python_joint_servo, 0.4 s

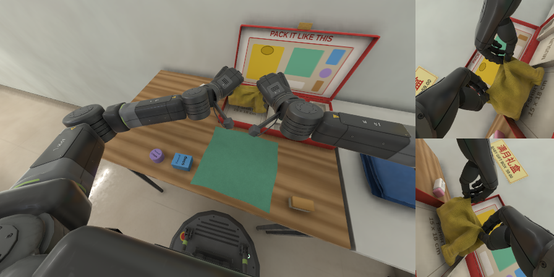R joints 94 40 -94 117 3 -59 60, 601 -67 123, 74 -6 -67, 56 60 57, 0, tips 16 44 122, 18 58 126, 5 57 125, -13 51 122, -28 52 109. L joints 77 38 -75 113 2 -51 49, 612 41 122, 74 -7 -67, -52 58 -63, 0, tips 15 -46 121, 20 -60 126, 4 -55 124, -12 -52 122, -28 -54 109. Torso joints 185. Base. Camera 148 19 455, 53 16 -83, 24 -97 -4
right.servo_j([1.638, 0.699, -1.647, 2.049, 0.044, -1.031, 1.045])
right.gripper.move(0.000)
right.move_thumb(0.016, 0.044, 0.122)
right.move_index(0.018, 0.058, 0.126)
right.move_middle(0.005, 0.057, 0.125)
right.move_ring(-0.013, 0.051, 0.122)
right.move_little(-0.028, 0.052, 0.109)
left.servo_j([1.348, 0.656, -1.316, 1.978, 0.041, -0.894, 0.863])
left.gripper.move(0.000)
left.move_thumb(0.015, -0.046, 0.121)
left.move_index(0.020, -0.060, 0.126)
left.move_middle(0.004, -0.055, 0.124)
left.move_ring(-0.012, -0.052, 0.122)
left.move_little(-0.028, -0.054, 0.109)
torso.move(0.185)
base.move(0.000, 0.000, 0.000)

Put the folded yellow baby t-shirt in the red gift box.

right.servo_j([1.619, 0.709, -1.646, 2.094, 0.023, -1.068, 1.049])
right.move_thumb(0.019, 0.067, 0.110)
right.move_index(0.019, 0.039, 0.118)
right.move_middle(0.004, 0.048, 0.121)
right.move_little(-0.027, 0.052, 0.109)
left.servo_j([1.324, 0.670, -1.313, 2.025, 0.019, -0.924, 0.870])
left.move_thumb(0.019, -0.066, 0.111)
left.move_index(0.020, -0.041, 0.118)
left.move_middle(0.004, -0.049, 0.121)
left.move_little(-0.028, -0.053, 0.109)
